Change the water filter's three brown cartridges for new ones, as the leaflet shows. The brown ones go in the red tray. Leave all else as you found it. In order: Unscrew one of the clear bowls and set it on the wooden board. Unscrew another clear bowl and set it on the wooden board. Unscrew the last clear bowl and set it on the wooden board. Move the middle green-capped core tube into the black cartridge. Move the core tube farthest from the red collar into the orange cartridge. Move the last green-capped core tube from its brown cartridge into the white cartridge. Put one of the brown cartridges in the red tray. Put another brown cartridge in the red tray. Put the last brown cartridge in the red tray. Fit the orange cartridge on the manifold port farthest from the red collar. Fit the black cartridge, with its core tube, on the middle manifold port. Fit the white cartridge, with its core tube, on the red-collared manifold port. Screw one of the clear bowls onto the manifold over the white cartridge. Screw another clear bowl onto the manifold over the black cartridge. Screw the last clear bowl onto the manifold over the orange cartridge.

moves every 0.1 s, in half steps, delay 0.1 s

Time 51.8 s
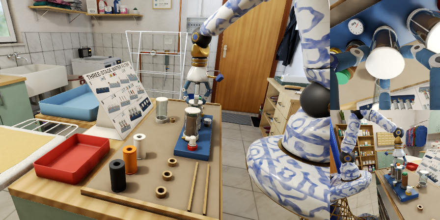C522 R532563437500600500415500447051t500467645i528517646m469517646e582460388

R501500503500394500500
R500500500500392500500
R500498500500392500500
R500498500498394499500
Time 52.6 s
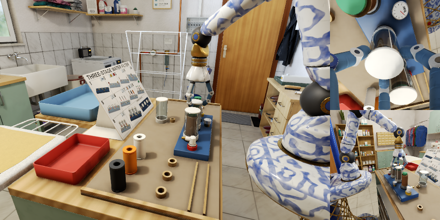C522 R533563438500600500544500410051t500467645i527517645m468516646e585459392

hold
hold
Rt500510497i488494496m514493495
R501500498t500501500i499500500m500499500
Rt500499500i500501500m499500500
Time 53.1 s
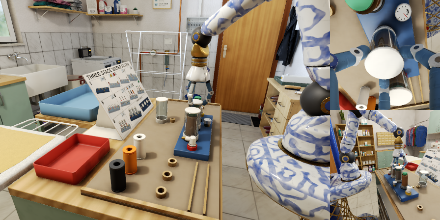C522 R533562438500600500546500411055t500465646i529517646m467517646e585459392

Rt500499500i501501500m499500500
Rt500499500i501501500m499501500
Rt500498500i502502500m498501500
Rt500495500i506504500m496503500
Rt500494500m497503500
Rt500496500m499502500
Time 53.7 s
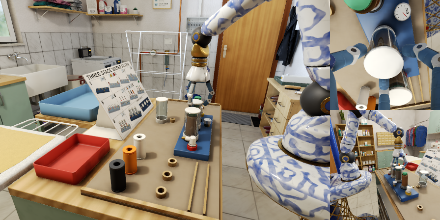C522 R533563437500600500545500411063t500461646i533519646m464519646e585459392

Ri502501501m500501501
R500498500500524500500
R500498500500566500500m500501500e492502489
R500500500502596501500i501500500
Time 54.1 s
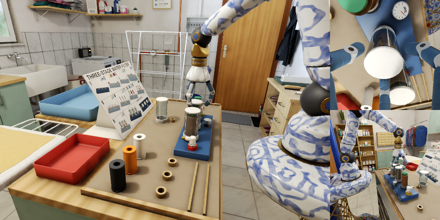C522 R533562437500600500524500403068t500458646i536521647m464520647e585460391

R500500500503606499500
R500500500501608498500
R500500500500608500500
R500500500500606500500
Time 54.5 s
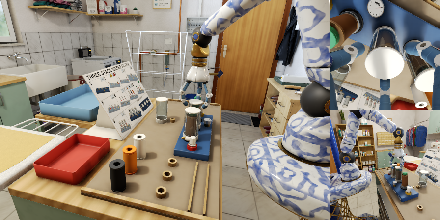C522 R533563437500600500455500410068t500458646i537521647m464521646e584460389

R500500500500606500500
R499500502500606500500
R500500500501608498500
R500500500501608498500e485504482
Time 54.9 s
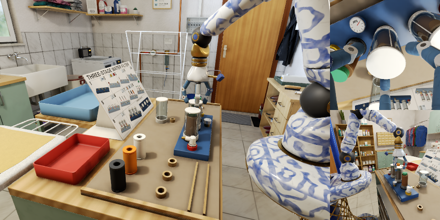C522 R533563437501600500402500480068t500458646i537521647m464521646e582460387

R500500500502606501500
R500500500502606501500
R502500501500606500500
R500500500500606500500
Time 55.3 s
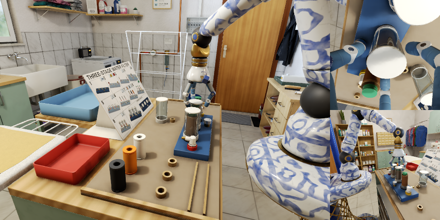C522 R533563437500600500417500556068t500458646i537521647m464521646e579461383

R500500500502608501500e481506480
R500500500503608499500
R500498500500606500500
R500500500500606500500
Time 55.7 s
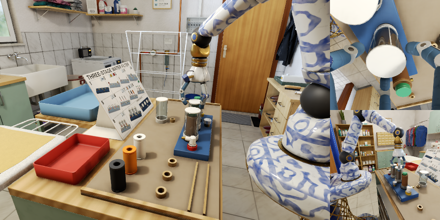C522 R532563437500600500484500599068t500458646i537521647m464521646e575463379

R500500500502606501500
R500500500502606501500e471516470
R500500500500606500500
R500500500500606500500
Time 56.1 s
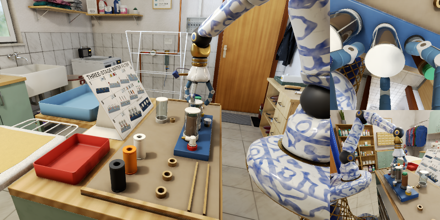C522 R532563437500600500560500580068t500458646i537521647m464521646e569466373

R502500501501606498500
R500500500503608499500
R500500500502608501500
R500500500500606500500
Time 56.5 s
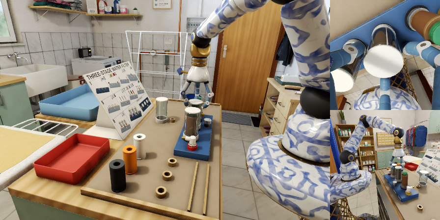C522 R532563437500600500599500512068t500458646i537521647m464521646e562472367

R500500500500606500500e457542471
R500500500502606501500
R500500500502606501500
R502502501500606500500
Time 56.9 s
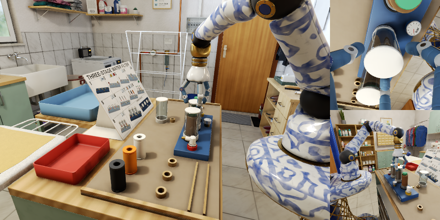C522 R533563437500600500578500437068t500458646i537521647m464521646e554480360

R499502502500606500500
R500500500500582500500
R500500500500540500500
hold
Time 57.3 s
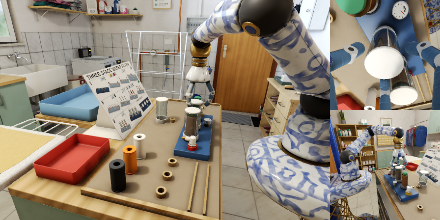C522 R532563437500600500532500405068t500458646i537521647m464521646e549486358

hold
hold
Rt500505501i495497500m504497501
Rt500510501i490494500m509495501
Rt500508500i493496500m507496500
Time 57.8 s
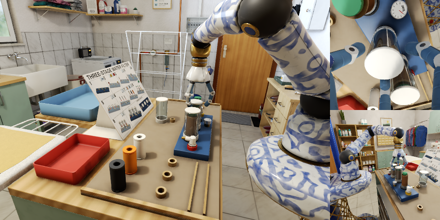C522 R532563437500600500531500405060t500463647i533519647m467519647e548487358

Rt500506499i491495498m509495498
Rt500513496i484491494m518490493
Rt500521492i475486488m527484487
R502498501500476500500t500521492i475486488m527484487
R502498501498434499500e517478510
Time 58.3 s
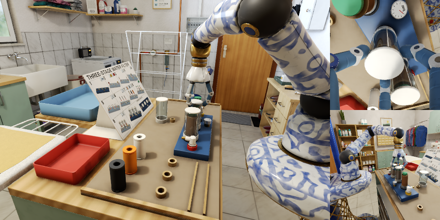C522 R532563437500600500538500407052t500466646i528516646m470517646e549486358

R502498501498404499500
R500498500500394500500
R501498498500392500500i477485489
R503498499498392499500
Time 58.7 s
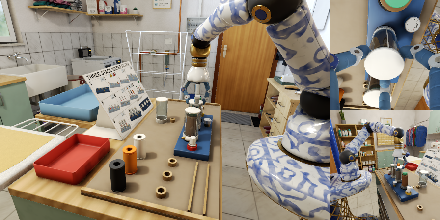C522 R532563438500600500586500449051t500466646i528516646m470517646e554480361

R503498499498394499500
R503498499500394500500
R503498499500392500500e536468525
R503498499498392499500
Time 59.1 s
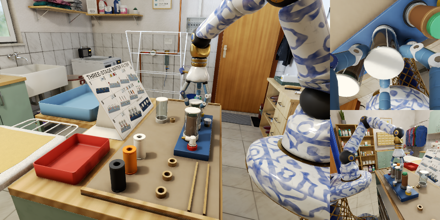C522 R532563438500600500593500537051t500465646i528515646m470517646e564470369

R503498499499392497500
R503498499498392499500
R504498500498394499500
R504498500498394499500
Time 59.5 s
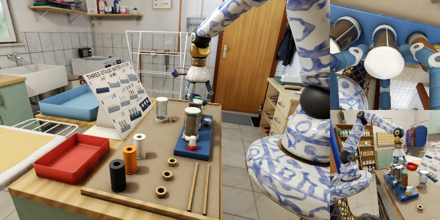C522 R532563437500600500538500592051t500465646i529515646m471517646e571465376

R504498500500392500500i475488489m524485489e524486523
R504498500500392500500
R504498500499394497500
R504498500499394497500
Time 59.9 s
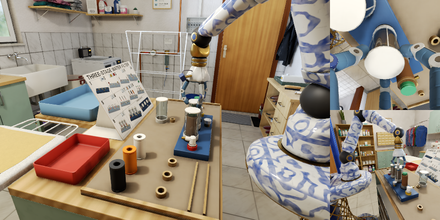C522 R532563437500600500469500595051t500466646i529516646m471517646e575462379

R504498500498394499500
R506498501498392499500
R505498503500392500500
R505498503500394500500i475485488m524483488
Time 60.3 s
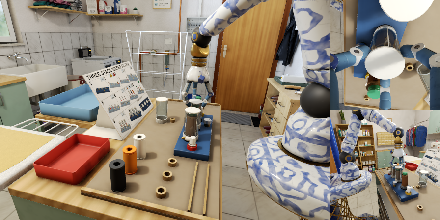C522 R532563437500600500406500534051t500466646i529516646m471517646e580461385

R503498502498394499500e507500508
R503498502499394497500
R503498502501392498500
R503498504500392500500
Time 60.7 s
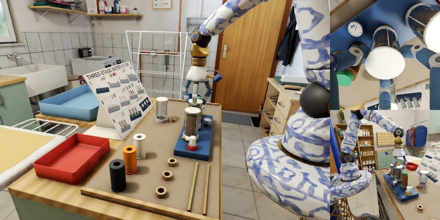C522 R532562437500600500410500456051t500466646i529517646m471517646e582460387

R503498504498394499500
R503498504498394499500
R503498504500392500500
R503498502500392500500
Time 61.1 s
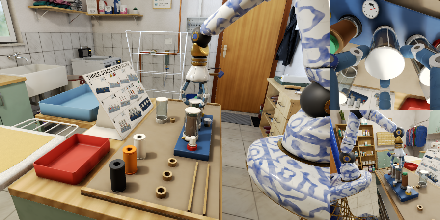C522 R532562437500600500469500405051t500467646i528517646m470517646e584460390

R503500502500394500500
R501500503500394500500
R501498503500416500500
R502498501498460499500
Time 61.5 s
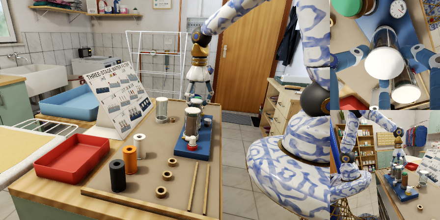C522 R532562438500600500541500409051t500466646i528517646m470516646e586460391

Ri477484489m526485488
R502500501500500500500
hold
hold
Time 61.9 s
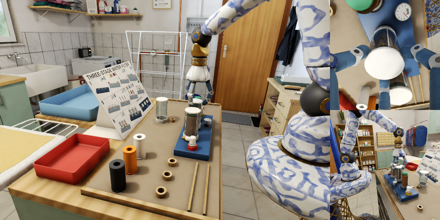C522 R532562438500600500545500411053t500465646i528517646m469517647e586460391

Rt500511497i488491496m514492496
Rt500500499i499500500m500499500
Rt500499500i501500500m499500500
Rt500499500i501501500m499501500
Rt500499500i502501500m499501500
Rt500498500i502501500m499501500
Rt500494500i506503500m496503500
Rt500495500
Ri505502500m498502500
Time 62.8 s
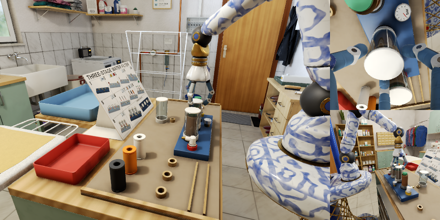C522 R533562438500600500545500411060t500462646i531519646m466519647e586460392

hold
R500498500500524500500e492500493
R500498500500566500500
R500500500500596500500
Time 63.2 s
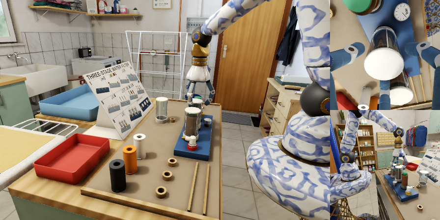C522 R533562438500600500533500405068t500458646i536521646m464521647e585459390

R500500500501606498500
R500500500501608498500
R500500500502606501500
R500500500502606501500
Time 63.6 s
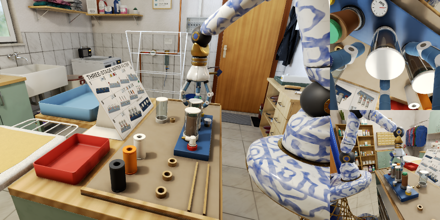C522 R533562438500600500456500410068t500458646i536521646m464521647e584460389

R500500500500608500500
R500500500500608500500
R500500500501606498500e486504485
R500498500500606500500
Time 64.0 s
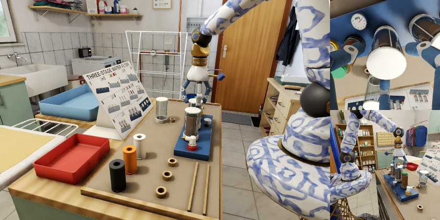C522 R533562438500600500408500461068t500458646i536521646m464521647e583460387

R498498499500606500500
R500500500500606500500
R500500500501606498500
R500500500502608501500
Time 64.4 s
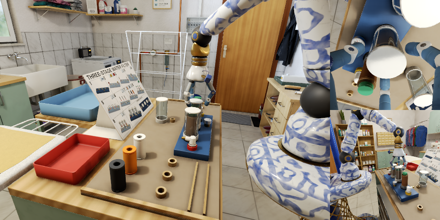C522 R533562438500600500412500548068t500458646i536521646m464521647e579461384

R500500500502608501500e482506479
R500500500500606500500
R500500500500606500500
R500500500502606501500
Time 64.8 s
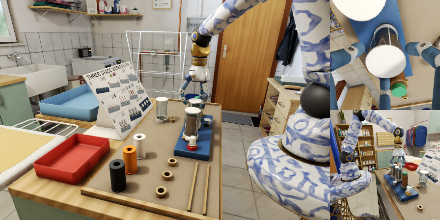C522 R532562437500600500464500593068t500458646i536521646m464521647e576462380

R500498500503606499500
R500498500501608498500e471518470
R500500500500608500500
R500500500502606501500
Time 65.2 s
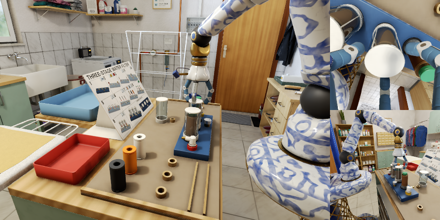C522 R532562437501600500552500586068t500458646i536521646m464521647e570466374

R500500500502606501500
R500500500502606501500e461528467
R500500500500606500500
R500500500500606500500
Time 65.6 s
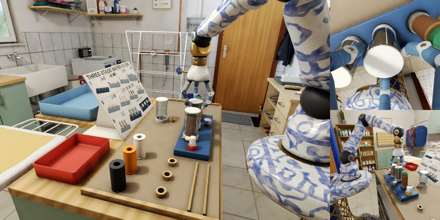C522 R532562437500600500597500522068t500458646i536521646m464521647e562471367

R500500500500606500500
R500500500501606498500
R500500500503606499500
R500500500502608501500
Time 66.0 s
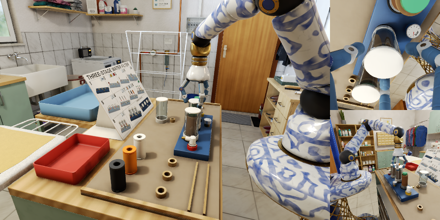C522 R532562437501600500584500446068t500458646i536521646m464521647e554480361

R500500500500608500500
R500502500500582500500e468540487
R500502500500538500500
R502500501500510500500
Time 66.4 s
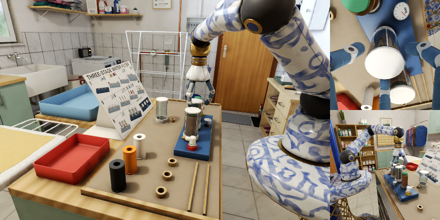C522 R532562437500600500532500405068t500458646i536521646m464521647e548487358

hold
hold
Rt500505501i496497501m505497500
Rt500511501i491495501m510495500
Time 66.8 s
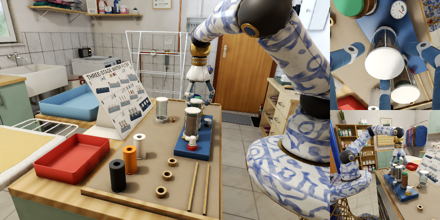C522 R532562437500600500531500405066t500459646i536521646m465520647e548487358

Rt500502500i499499500m502499500
Rt500505498i492496498m508495498
Rt500512495i484491493m518490493
Rt500520493i474485489m527484488
